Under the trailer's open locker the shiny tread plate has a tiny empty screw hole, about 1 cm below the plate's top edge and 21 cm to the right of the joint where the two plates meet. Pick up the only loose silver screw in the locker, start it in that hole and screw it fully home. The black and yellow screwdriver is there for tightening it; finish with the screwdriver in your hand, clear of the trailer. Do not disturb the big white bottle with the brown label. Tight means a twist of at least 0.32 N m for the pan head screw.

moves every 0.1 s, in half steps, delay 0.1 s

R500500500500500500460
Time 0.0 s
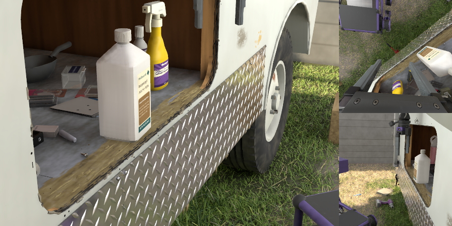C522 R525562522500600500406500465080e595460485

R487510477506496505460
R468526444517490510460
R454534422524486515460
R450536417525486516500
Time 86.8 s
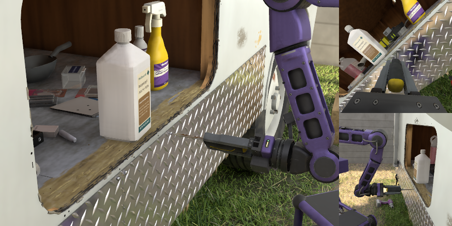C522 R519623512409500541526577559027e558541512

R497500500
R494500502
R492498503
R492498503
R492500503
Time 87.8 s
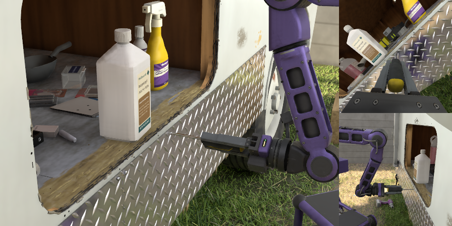C522 R518623513409500541526577558027e558541512

R490500507439500526500
R490500507417500536500
R490500507407500540500e560514570
R489500506406500541500e566522568
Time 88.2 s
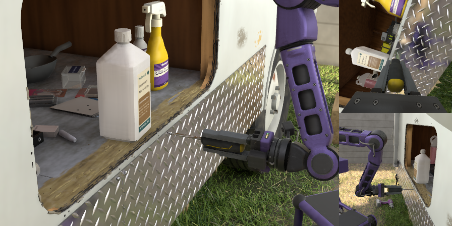C522 R518623513409499541505599513027e564543520

R490500507403500541500
R489500506403500541500
R489502506405500540500
R489502506406500541500
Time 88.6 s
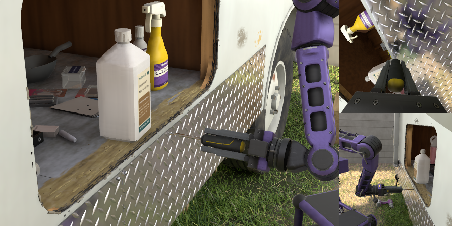C522 R518623513409500541472574439027e582550536

R488500504404500542500
R490498503404498542500
R488498504404498542500
R488498504404500542500
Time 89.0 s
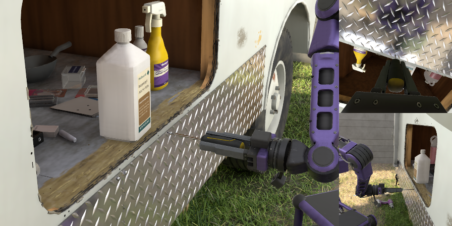C522 R518623513409500541459515410027e594557541

R488498504405500544500
R489498506405500544500
R489498506405498544500
R489498506404500542500e548532501
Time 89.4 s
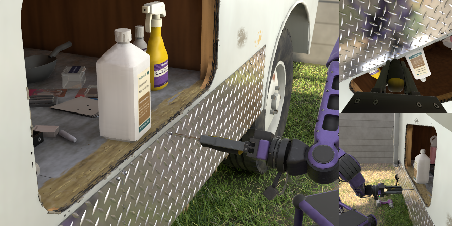C522 R518623513409500541467441426027e609566545

R489498506404500542500e524518499
R489498506407500543500e510508500
R490498507407500543500e500500500
R490498507404500542500e493494500
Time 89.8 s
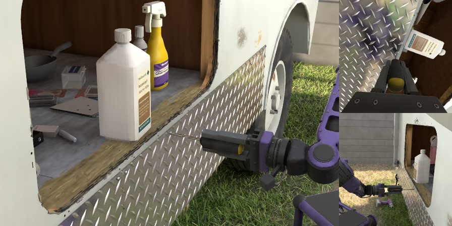C522 R518623513409500541498400494027e616571545

R490500507404500542500e492496499
R489500506404500542500e499502498
R491500504404500542500e497500500
R491500504405500540500e497498500
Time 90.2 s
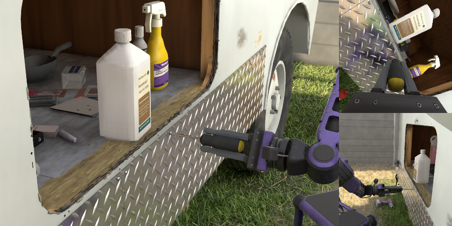C522 R518623513409499541525419553027e616571545

R491502504405500540500e496496501
R491502504403498541500e494496499
R490502503404498542500e503502500
R490502503404498542500e507504500
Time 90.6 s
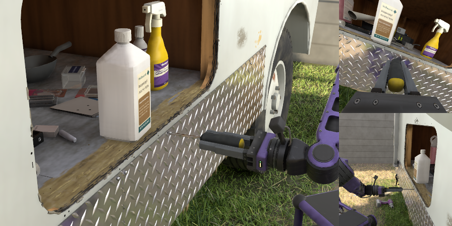C522 R518623513409499542542493591027e617572545

R490500503403498541500e526516498
R490500503407498540500e545532493
R490498503424498535500e544532492
R490498503442498526500
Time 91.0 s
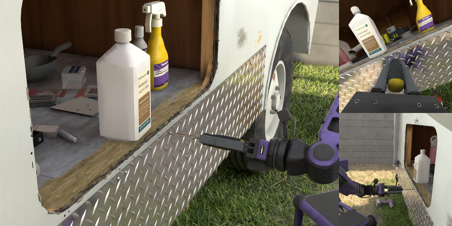C522 R518623513409500542535555576027e623576544

R490498503460498517500
R490498503477500510500
R490498503489500506500
hold
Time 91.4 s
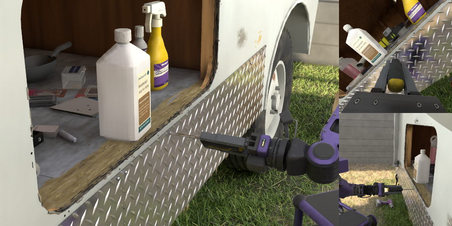C522 R518623513409500542527576559027e628580542

hold
R500498500514498495500
R508498497532498486500
R508498494559500473500
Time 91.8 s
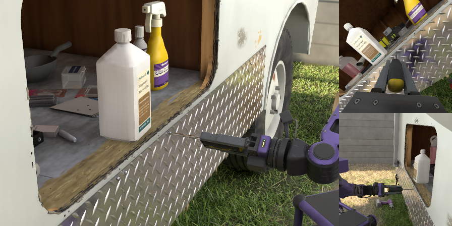C522 R518623513409500541529571564027e628580542

R505500496582500463500e446462511
R502500499591500458500
R502498499594500459500
R499500498596500458500e432456499
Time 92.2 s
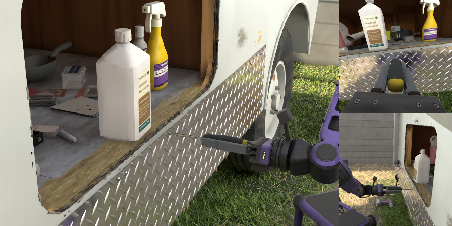C522 R519623512409500541541511591027e618572545

R499500498596502458500
R500500500594502459500
R500500500593500457500e429456486
R498500501595500456500
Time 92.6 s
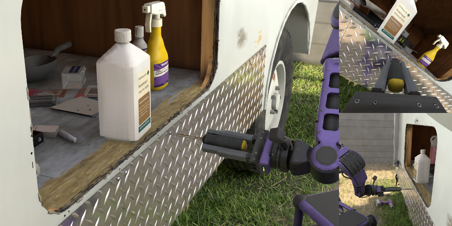C522 R519623512409500541529430565027e600560543

R500500500595502456500
R500502500594502459500
R500500500594500459500e444472472
R500500500595500456500
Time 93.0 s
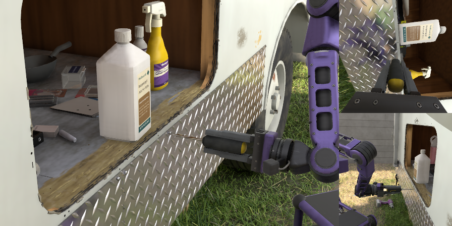C522 R519623512409500541500400500027e585552537

R500500500595502456500
R500500500594500459500
R501500502594500459500e433470445
R500500500596502458500
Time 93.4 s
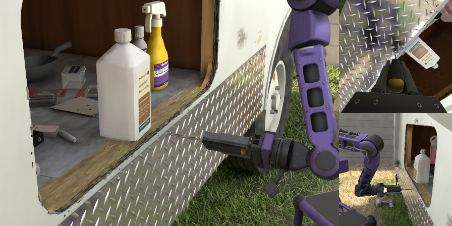C522 R519623512408500540474423442027e575547531

R498500501596502458500
R500502500593502457500
R500500500593502457500
R500502500594500459500
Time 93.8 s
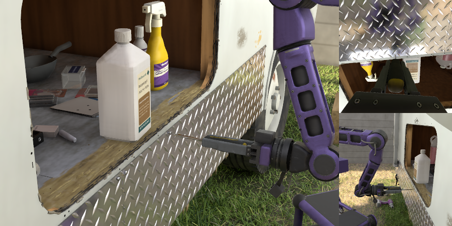C522 R519623512409500541459491409027e562542517

R500500500594500459500
R500500500596502458500
R500500500596502458500
R500500500594502459500
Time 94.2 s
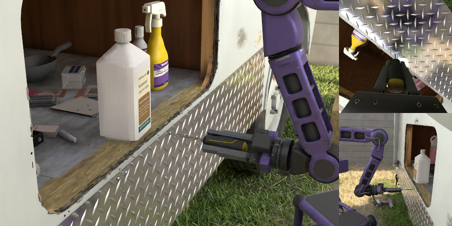C522 R519623512409500540472572437027e550540496

R500502500593502457500
R500502500593502457500
R501500502594500459500
R501500502594500459500
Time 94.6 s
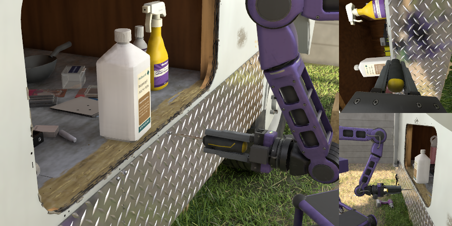C522 R519623512409500541497600493027e545541481

R500500500593502460500
R500502500573502467500
R500500500549502478500
R500500500528500487500e501508464
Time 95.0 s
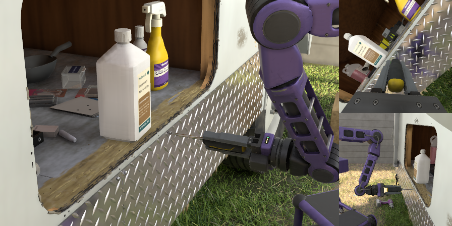C522 R519623512409500541524581554027e543545462

R500500500514500495500
R500502500506500498500e501506484
hold
R500500500
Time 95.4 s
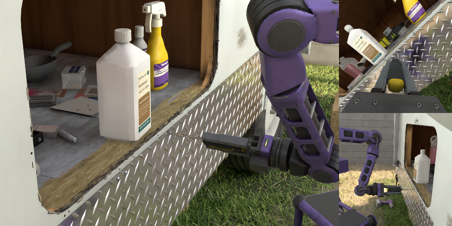C522 R519623512409500541526576559027e544547458

hold
hold
Re501504492
R498500501e501504482
Re501504482
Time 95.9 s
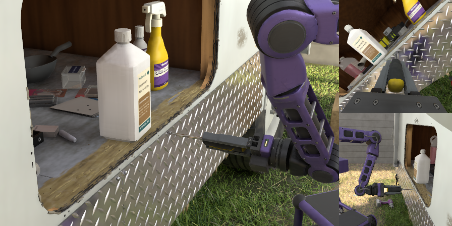C522 R519623512409500541526576559027e544547457

R497498502e501502482
R495500504e502504489
R494500505
R492500503
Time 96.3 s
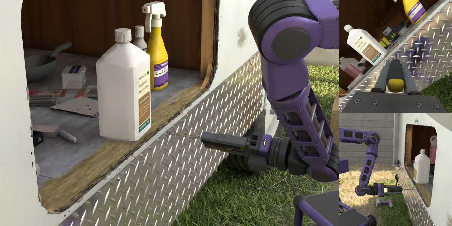C522 R518623513409500541526577559027e544548454

R492500503
hold
hold
R491500504485502506500
R491500504465502514500
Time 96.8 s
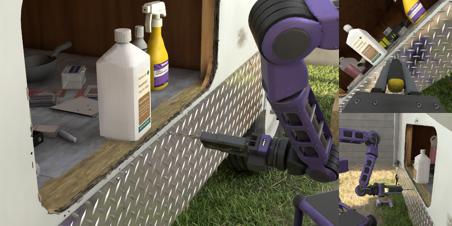C522 R518623513409500541526577558027e544548455

R492500506439500526500
R492500506415500537500
R491500504403502541500
R491500504401502542500
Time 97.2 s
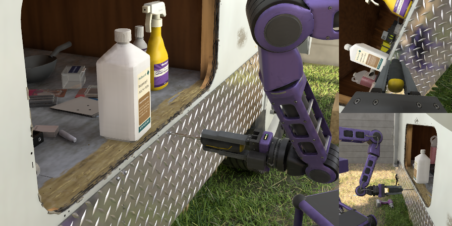C522 R518623513409499541509597521027e543545465

R491500504401500542500
R491500504401498542500
R490500503401498542500
R491500502401500545500
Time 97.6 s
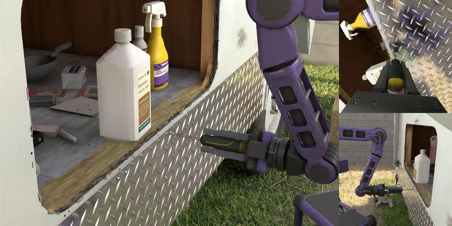C522 R518623513409500541478584451027e546540484

R491500502401500545500
R492498503403500544500
R492498503403500544500
R492498503401500545500
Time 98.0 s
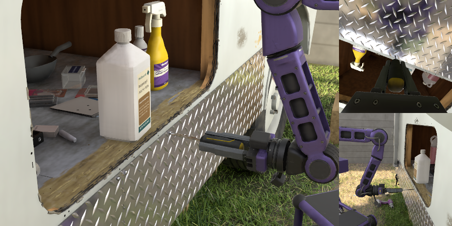C522 R517623513409500541460519411027e553540502

R492498503401502545500
R491498504403502544500
R492498506403502544500
R492498506400502543500
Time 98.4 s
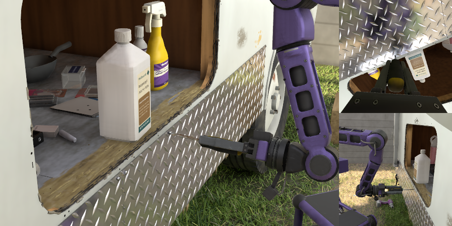C522 R517623513409500541469435431027e567544523

R492498506400502543500
R493500508403502544500e564524555
R493500508401502542500
R492500506401500542500
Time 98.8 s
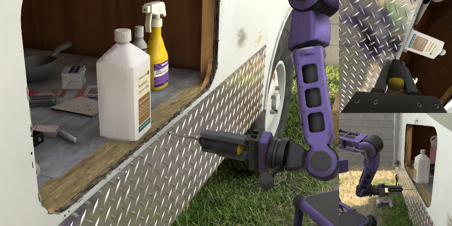C522 R517623513409499541495401486027e577548532

R492500506401500542500
R491500504405500540500
R491500504424500532500e553524523
R491500504447498523500
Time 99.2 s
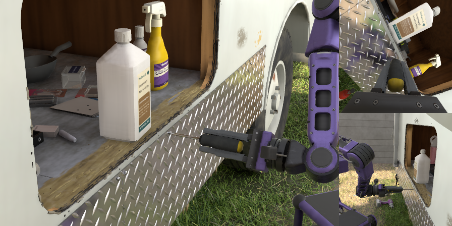C522 R517623513409500542525420554027e593557541

R491500504471498512500
R490500503488500504500
hold
hold
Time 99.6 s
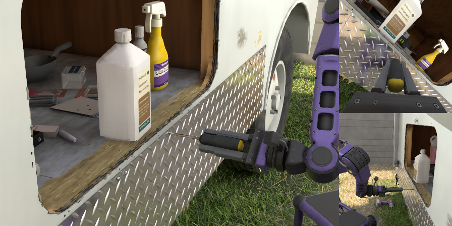C522 R518623513409499542533437571027e598560543

R491498504470498513500
R490498503441498525500
R490498503432498529500
R490498503436500528500
